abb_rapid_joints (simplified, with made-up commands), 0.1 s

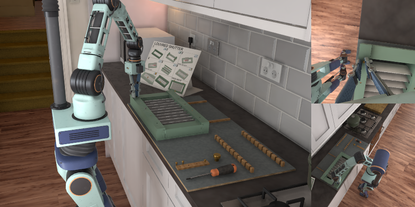R joints -51 25 -2 111 1 43 -64, 327 343 90, 0 0 -100, 92 38 0, 14. Torso joints 424. Base. Camera -135 -1335 712, 30 88 -36, 95 -32 1
MoveAbsJ [-50.7,25.4,-1.7,110.9,0.9,43.5,-63.9], v10, fine, tool0;
g_MoveTo 13.6;
Set_torso [423.8];
Set_base [0.0,0.0,0.0];

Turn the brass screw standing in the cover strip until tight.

MoveAbsJ [-49.5,25.2,-1.8,111.3,0.9,43.7,-65.1], v80, fine, tool0;
g_MoveTo 13.2;
